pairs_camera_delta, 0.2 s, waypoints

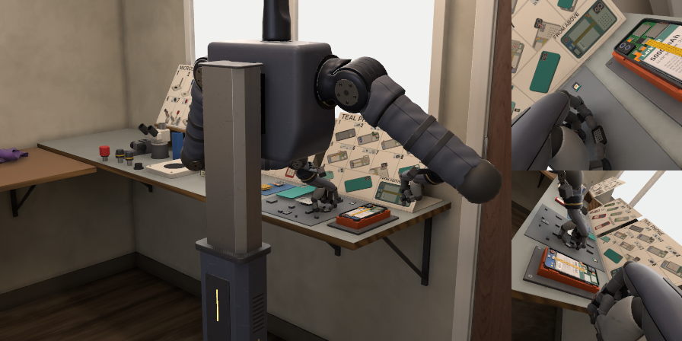R 428 92 1839, -12 84 53, -39 -53 75, 0, tips 21 44 80, 17 48 125, 6 43 74, -10 40 66, -22 39 60. L 228 135 2083, 3 96 27, -83 17 -52, 12, tips 17 -28 106, 17 -65 108, 6 -43 67, -9 -41 60, -22 -40 55. Base. Camera 1479, -1 -97 -25

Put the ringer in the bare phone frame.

R: position x=+0 y=+0 z=+1 rotation rx=+0.1 ry=+0.2 rz=+0.0 thumb thumb_x=+0 thumb_y=+0 thumb_z=+0 index index_x=+0 index_y=+0 index_z=+0 middle middle_x=+0 middle_y=+0 middle_z=+0 ring ring_x=+0 ring_y=+0 ring_z=+0 little little_x=+0 little_y=+0 little_z=+0 | L: position x=+0 y=+0 z=+0 rotation rx=+0.0 ry=-0.5 rz=-0.1 grip=-12 thumb thumb_x=+0 thumb_y=-2 thumb_z=-1 index index_x=+1 index_y=+4 index_z=-2 middle middle_x=+0 middle_y=-1 middle_z=-1 ring ring_x=-1 ring_y=-1 ring_z=-1 little little_x=+0 little_y=+0 little_z=-1 | base forward=+0 left=+0 turn_left=+0.0
